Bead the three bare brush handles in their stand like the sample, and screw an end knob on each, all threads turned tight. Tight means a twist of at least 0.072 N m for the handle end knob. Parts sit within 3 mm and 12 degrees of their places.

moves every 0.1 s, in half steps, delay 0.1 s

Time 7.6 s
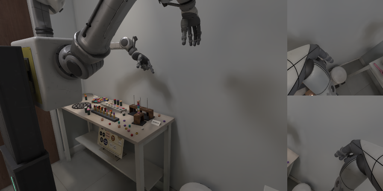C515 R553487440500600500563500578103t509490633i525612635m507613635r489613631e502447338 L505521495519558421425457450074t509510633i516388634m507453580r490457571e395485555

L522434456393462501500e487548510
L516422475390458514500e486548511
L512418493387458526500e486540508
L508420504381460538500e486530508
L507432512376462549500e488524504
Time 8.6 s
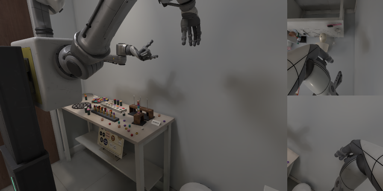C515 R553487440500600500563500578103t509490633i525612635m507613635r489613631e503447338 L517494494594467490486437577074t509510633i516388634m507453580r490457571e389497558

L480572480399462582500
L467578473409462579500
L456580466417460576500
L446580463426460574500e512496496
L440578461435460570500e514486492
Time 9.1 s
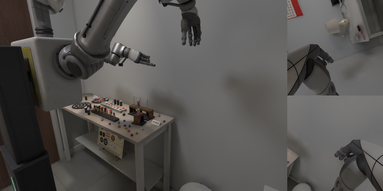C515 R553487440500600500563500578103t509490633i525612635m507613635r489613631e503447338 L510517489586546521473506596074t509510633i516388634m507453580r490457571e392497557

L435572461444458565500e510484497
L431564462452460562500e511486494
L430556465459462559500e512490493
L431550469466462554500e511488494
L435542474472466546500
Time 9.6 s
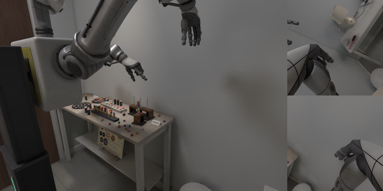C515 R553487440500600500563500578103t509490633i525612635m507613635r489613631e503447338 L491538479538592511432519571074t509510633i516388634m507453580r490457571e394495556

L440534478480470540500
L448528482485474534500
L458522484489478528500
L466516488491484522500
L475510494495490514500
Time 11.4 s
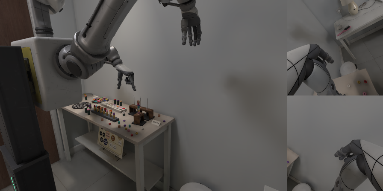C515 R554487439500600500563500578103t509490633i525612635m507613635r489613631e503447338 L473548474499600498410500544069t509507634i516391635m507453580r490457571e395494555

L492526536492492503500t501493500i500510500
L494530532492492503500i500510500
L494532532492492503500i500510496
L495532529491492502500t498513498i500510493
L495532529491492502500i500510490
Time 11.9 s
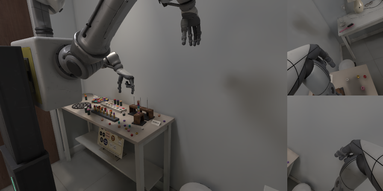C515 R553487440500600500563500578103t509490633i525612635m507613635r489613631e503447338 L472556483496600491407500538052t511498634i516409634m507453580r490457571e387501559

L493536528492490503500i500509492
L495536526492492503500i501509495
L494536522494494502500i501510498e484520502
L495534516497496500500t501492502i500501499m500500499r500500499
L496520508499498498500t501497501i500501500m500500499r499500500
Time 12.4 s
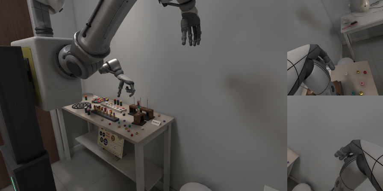C515 R553487440500600500563500578103t509490633i525612635m507613635r489613631e503447338 L471566490495599484405500531055t509510633i517424624m507453580r490457571e380508560

Lt501495500i500503500m500499500
L497498500t501495499m500500501
Lt501491499i500503500
Lt502490500r501500500
Lt502490497
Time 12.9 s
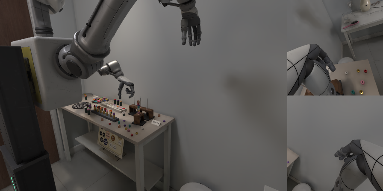C515 R553487440500600500563500578103t509490633i525612635m507613635r489613631e503447338 L471568490495599483405500531042t511498634i517426624m507453581r489457571e379510561

Lt502490494
Lt503490491
Lt502490491
Lt502490494
Lt502491497
Lt501492499
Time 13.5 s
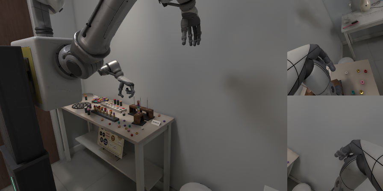C515 R553487440500600500563500578103t509490633i525612635m507613635r489613631e503447338 L471568490495599483405500531023t515479622i517426624m507453581r490457571e379510561

Lt499503501i500503499m500500499
L497500500t500501500i500501500
L498518491500496500500t500498500
L500542477500490500500t500496499i500501500
L501566469500486500500t500499500i500499500m500500501
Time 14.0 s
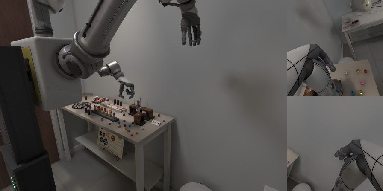C515 R553487440500600500563500578103t509490633i525612635m507613635r489613631e503447338 L471570489495599483404500529019t515475622i518427624m507453580r490457571e379512560

L503582465500484500500t500498500
L502592463500482500500
L502594463500480500500
L503592465500480497500
L502592466500482497500e498594451
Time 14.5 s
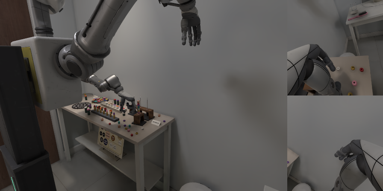C515 R553487440500600500563500578103t509490633i525612635m507613635r489613631e503447338 L473593480497598482401499513017t516473622i518426624m507453580r490457571e382537552

L499582473502488499500e497574457
L501566482502494499500e496556465
L500540490e496532478
L498514497500498500500e498512491
Le502502499
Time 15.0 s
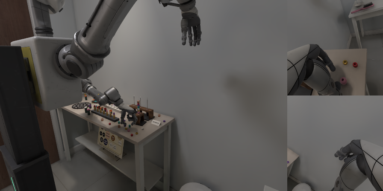C515 R553487440500600500563500578103t509490633i525612635m507613635r489613631e503447338 L474610475499599483400500505017t516472622i518426624m507453581r490457571e381555542

hold
hold
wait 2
L500498500
hold
hold
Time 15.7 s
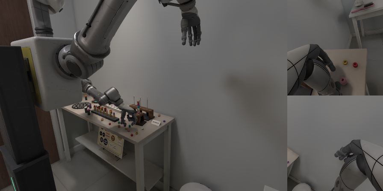C515 R553487440500600500563500578103t509490633i525612635m507613635r489613631e503447338 L474610475499598483400500505017t516472622i518426624m507453581r490457571e381556542

L497498500
hold
L496504498
L495516496
L496528495
L495534494
L495534494t500498500i500502500
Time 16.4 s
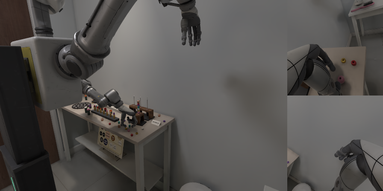C515 R553487440500600500563500578103t509490633i525612635m507613635r489613631e503447338 L474614474499598483400500505017t516472622i518426624m507453581r490457571e380558541

L495532494t500497499i500503499m500500499r500500499
L495526494t500499500i500501500m500500499r499500500
Lt500499500i500501500
Lt500497500i500503500m500500499r500499499
Lt500496499i500504499m500500496r500500497
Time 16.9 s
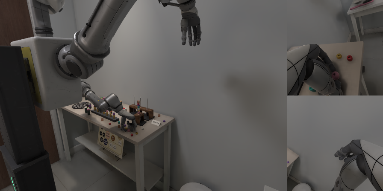C515 R553487440500600500563500578103t509490633i525612635m507613635r489613631e503447338 L473620473499599483400500505013t516470622i518429623m507453579r489457571e379562538

Lt500496499i501504499
Lt500496499i500504499m500500497r500500497
L497498500t500497500m500500497r500500497
Lt500498500i500502500m500500497r500500497
Lt500498500i500502500m500500497r500499497
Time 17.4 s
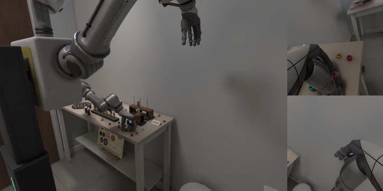C515 R553487440500600500563500578103t509490633i525612635m507613635r489613631e503447338 L473621473499598483400500505006t517465621i518433622m507453574r489457566e379562538

Lt500499500i500501500m500500497
Lm500499499
Li500501500
Lm500500502r500500501
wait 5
L497484500
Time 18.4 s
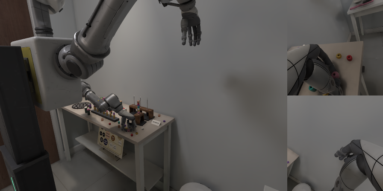C515 R553487440500600500563500578103t509490633i525612635m507613635r489613631e503447338 L473621473499598483400500505006t517465621i518434622m507453573r489455565e379562538

L497468500e508482511
L498448501499496498500e511474517
L498430504499490498500
L498412511500486500500
L499400521500486500500
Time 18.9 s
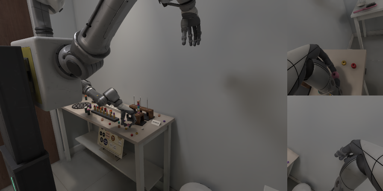C515 R553487440500600500563500578103t509490633i525612635m507613635r489613631e503447338 L473608473501598482400501500006t517465621i518433623m507453573r489455565e380558541

L499398531500486500500e514444532
L500402540501484502500i500502500e512438536
L502410556501484502500t500498500e502436536
L502418569500484500500t500497500i501503499m500499499r500499499e490438536
L502430579500484500500t500497500m500499498e480440536
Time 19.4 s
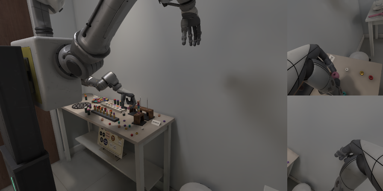C515 R553487440500600500563500578103t509490633i525612635m507613635r489613631e503447338 L474583485503598483401500486006t517465621i518434623m507453573r489455565e382545549

L504442588500484500500t500498500i500502499m500500499
L504456595500484500500m500500501
L505468599500486500500r500501501
L505478602501486502500
L505488605503484500500
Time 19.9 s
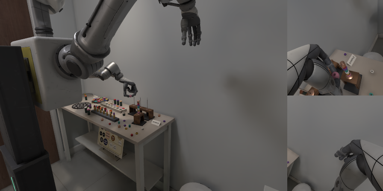C515 R553487440500600500563500578103t509490633i525612635m507613635r489613631e503447338 L476571509505598483404500472006t517465622i518434623m507452573r489455564e374531557

L504498608502482499500e467476513
L506506606502484499500t500497499i500503499
L505514605502486499500m500500499r500500499
L504522598500488500500t500496499i501504499r500499499
L502528582t500496499m500500498r500499498
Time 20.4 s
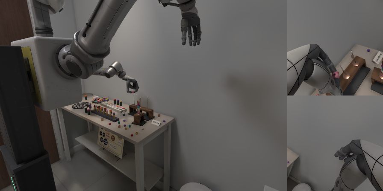C515 R553487440500600500563500578103t509490633i525612635m507613635r489613631e503447338 L478572537507598484409500459006t517465622i519434623m507452572r489455564e366526560

L501530560t500496499m500500498r500499498
L499520531t500496499
Lt500496499i500504499
Li500503499
Lt500498499i500502499m500500501r500500501
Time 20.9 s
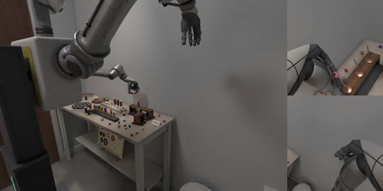C515 R553487440500600500563500578103t509490633i525612635m507613635r489613631e503447338 L479578548507598484410500457005t517465622i519434623m507452570r489454562e364527560

Lm500500502r500501502
hold
L498502501m500500502
L500508500
L500516500
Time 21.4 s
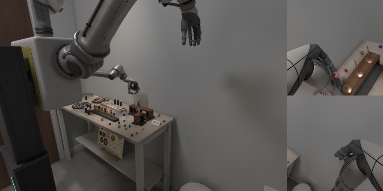C515 R553487440500600500563500578103t509490633i525612635m507613635r489613631e503447338 L479578548507598484410500457005t517465622i518434623m507452572r489455564e364527560

L498522501
L498532501
L497546500
L496558498
L497564500e502536486
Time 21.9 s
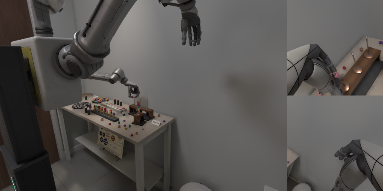C515 R553487440500600500563500578103t509490633i525612635m507613635r489613631e503447338 L480587548507598484410500457006t517465622i518434623m507452573r489455564e364532558

L497562500e502534486
L497554500e502532486
L497538500t500499500i500501500e502526489
L497516500500498497500t500499500i500501500e501512494
Lt500501500i500499500e502504499
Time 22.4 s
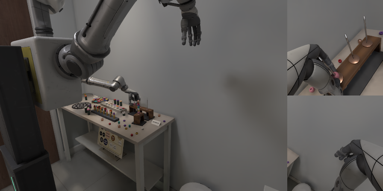C515 R553487440500600500563500578103t509490633i525612635m507613635r489613631e503447338 L479601548507598484410500457006t517465622i518434623m507452573r489455564e364540555

hold
Lt500501500i500498500
Lt500502500
Lt499505500i499495500
Lt499506500i499495500m500501503r500501503
Lt499504500m500501505r500501505
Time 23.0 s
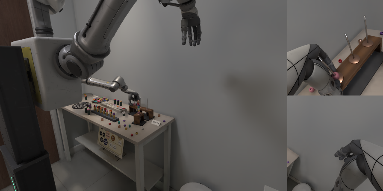C515 R553487440500600500563500578103t509490633i525612635m507613635r489613631e503447338 L480601549508598484410500457012t516469622i518430623m507452573r489455564e364541555

Lm500500505r500501505
L497482500t500498500i500502500m500500504r500500504
L497450500t501495499i501505499m500499500r501500500
L497420500t500500501i500499500m500500502r500500502
L496402498t500500501i500499500r500500501
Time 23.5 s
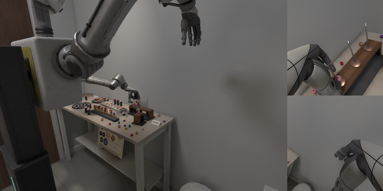C515 R553487440500600500563500578103t509490633i525612635m507613635r489613631e503447338 L480594549508598484410501457012t516469622i518430623m507453578r489456570e364538556

L495410504498494501500
L494442515497484500500
L491478522496474498500
L489504526496466498500
L489516528496462498500e501524492
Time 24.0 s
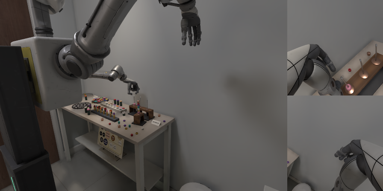C515 R553487440500600500563500578103t509490633i525612635m507613635r489613631e503447338 L479579552511598484417500444014t516470623i518428623m507453580r489456571e363530559

L489522528498462497500e500526490
L489522526498464497500
L490522523498464497500
L491522524498462497500
L489524526498462497500
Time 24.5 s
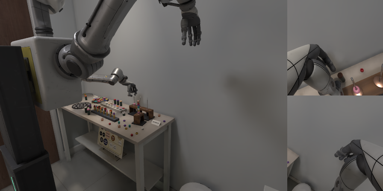C515 R553487440500600500563500578103t509490633i525612635m507613635r489613631e503447338 L477585559519597486441500419014t516470623i518428623m507453580r489456571e362538556

L489522526499464496500
L491524524499464496500
L491524524499462496500
L490524523499462496500e516526485
L491524522499464496500e518524484
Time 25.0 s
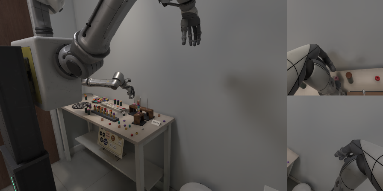C515 R553487440500600500563500578103t509490633i525612635m507613635r489613631e503447338 L475592566527596491472499404013t516470623i518428623m507453580r489456571e364547552

L491524522499464496500e521526481
L491524522502462496500e524526479
L491526522502462496500e524526479
L491526522502462496500e527524479
L493528520502462496500
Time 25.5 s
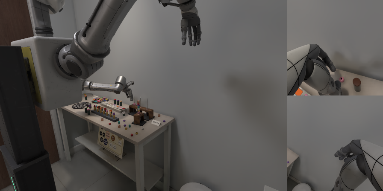C515 R553487440500600500563500578103t509490633i525612635m507613635r489613631e503447338 L474599573532595501506500400013t516470623i518428623m507453580r489456571e369553547

L493530520502470496500
L493536520500480497500
L492530516502490499500
L493516508500496500500
hold
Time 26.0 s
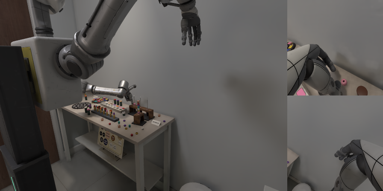C515 R553487440500600500563500578103t509490633i525612635m507613635r489613631e503447338 L473607578533594509526500403013t516470623i518428623m507453580r489456571e374559542

hold
L504514502
L510534503
L511544504
L509542506502500499500e519508488
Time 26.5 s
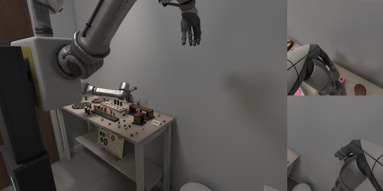C515 R553487440500600500563500578103t509490633i525612635m507613635r489613631e503447338 L474612579533594508526499403013t516470623i518428623m507453580r489456571e375560541

L510540503e519506488
L507536502e519506488
L503522500
hold
Lt500497501i500503501
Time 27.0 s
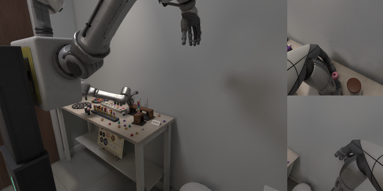C515 R553486439500600500563500578103t509490633i525612635m507613635r489613631e503447338 L477620579533594509526500403013t516469622i518428623m507453580r489456571e379562538

Lt500496501i500504501
hold
Lt501495500i501505500
Lt501495500i501505500
Lt501495500
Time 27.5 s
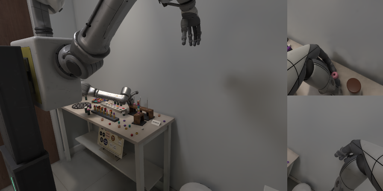C515 R553487440500600500563500578103t509490633i525612635m507613635r489613631e503447338 L477620580533594509526500403006t517465622i519433624m507453580r489456571e379562538

Lt500498499i500502499m500500499
Lt500496498i500504498m500500497r500500497
Lm500500496
L497500500t500495499i500504499r500500497
Lm500500497r500500497
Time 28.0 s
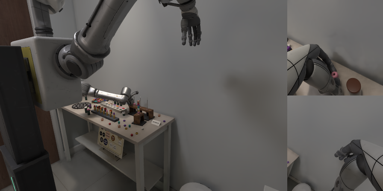C515 R553487440500600500563500578103t509490633i525612635m507613635r489613631e503447338 L477620580533594509526500403005t517464621i518434623m507453577r489456568e379562538

Lt500495499m500500497r500500497
hold
Lt500496499m500500497r500499497
hold
L496492498t500496499m500500497r500499498
L496480498
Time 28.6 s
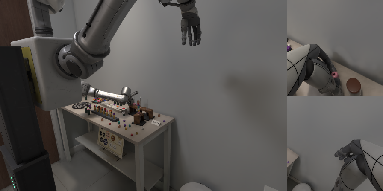C515 R553487440500600500563500578103t509490633i525612635m507613635r489613631e503447338 L477620580533594509526500403004t517464622i518434623m507453572r489455564e379562538

L497470500t500496499m500499498r500499499
L497466500t500498500i501503499m500499500r500499500
L497458500m500500502r500500501
L499446498500502500500r500501502
L499428496500504500500t500497499m500500502e499472521
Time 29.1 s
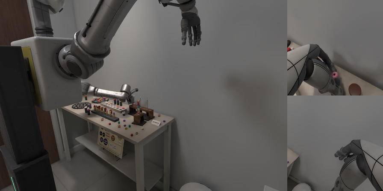C515 R553487440500600500563500578103t509490633i525612635m507613635r489613631e503447338 L477613579533594509526500403005t517464622i519434623m507452571r489454563e378560540

L502408489500506500500e501464527
L507396477500506500500e507464525
L512394463500506500500e516468518
L517404447498508501500t500496499i500503499e526472511
L525414433498508501500i500504499e537476502
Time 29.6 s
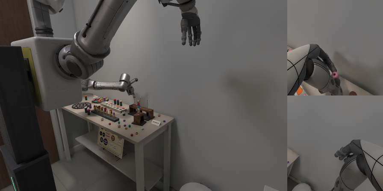C515 R553487440500600500563500578103t509490633i525612635m507613635r489613631e503447338 L478590575534594508521500402005t517464622i519434624m507452573r489455564e378553545

L529432420498506501500t500495499m500500499r500499499e547484492
L532446407500506500500i501505498m500500498e553492484
L536468399500508500500t500494498r500499498e556502475
L538486395500508500500t500495498i501506498m500500498e559508468
L534504406t500495498i500505498e553512464
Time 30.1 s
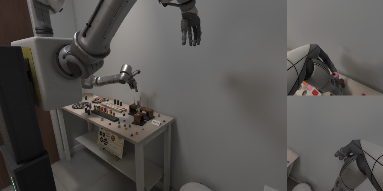C515 R553487440500600500563500578103t509490633i525612635m507613635r489613631e503447338 L487574553534594505515500401005t517464623i519434624m507452571r489454563e389549543

L527520427t500497499i500503499m500500501r500500501e542516466
L515522453r500501502
L504512479m500500502
L498502497497502500500m500500502
hold
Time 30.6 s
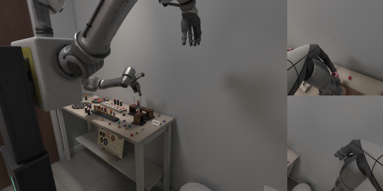C515 R554487440500600500563500578103t509490633i525612635m507613635r489613631e503447338 L493577536534594505513500401005t517464622i518434624m507452572r489455564e398553536

hold
L496506498
L494514499
L496520501
L496524501
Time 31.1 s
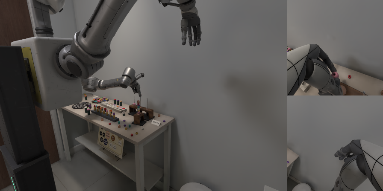C515 R553487440500600500563500578103t509490633i525612635m507613635r489613631e503447338 L493579536534594504512499401005t517464622i518434624m507452573r489455564e397554536

L497538500502500499500
L497552500
L497562500e490518490
L497564500e492516489
L497558500e493516488
